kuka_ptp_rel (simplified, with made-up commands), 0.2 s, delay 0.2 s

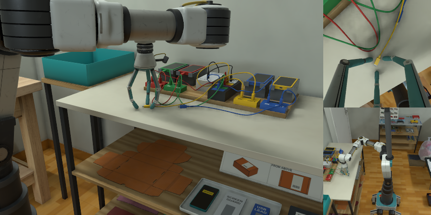R joints 92 36 -94 113 85 -85 -128, 559 -83 14, 0 0 -100, -91 -41 0, 44, tips 0 -22 200, 23 13 201, -32 18 201. Torso joints 273. Base. Camera -273 -700 403, 78 51 -36, 55 -84 0

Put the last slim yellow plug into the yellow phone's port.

PTP_REL {A1 0.02, A2 0.01, A3 -0.02, A4 0.06, A5 -0.01, A6 0.00, A7 0.05}
GRIP(37.1)
SET_middle({middle_x 3.0, middle_y -1.1, middle_z -1.0})
